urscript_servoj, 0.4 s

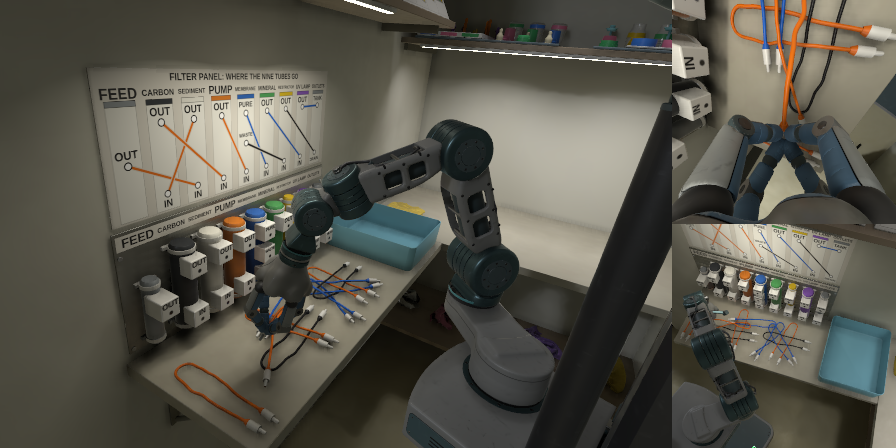R joints 34 -94 18 104 2 41 -109, 430 293 958, 16 23 -96, -97 23 -11, 4, tips 0 -15 154, 14 0 154, 0 8 152, -8 0 152. Torso joints 579. Base. Camera -102 664 1472, 64 -65 -40, -68 -72 8
servoj([0.5907, -1.6400, 0.3056, 1.8220, 0.0350, 0.7242, -1.8987])
rq_move(248)
set_thumb([0.000, -0.015, 0.154])
set_index([0.014, 0.000, 0.154])
set_middle([0.000, 0.008, 0.152])
set_ring([-0.008, 0.000, 0.152])
set_torso([0.579])
set_base([0.000, 0.000, 0.0000])

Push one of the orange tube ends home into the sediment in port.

servoj([0.6595, -1.6311, 0.2842, 1.8034, 0.0560, 0.7361, -1.3075])
rq_move(255)
set_thumb([0.000, 0.014, 0.132])
set_index([-0.029, 0.000, 0.113])
set_middle([0.000, -0.029, 0.116])
set_ring([0.029, 0.000, 0.115])
set_torso([0.578])
set_base([0.000, 0.000, 0.0003])
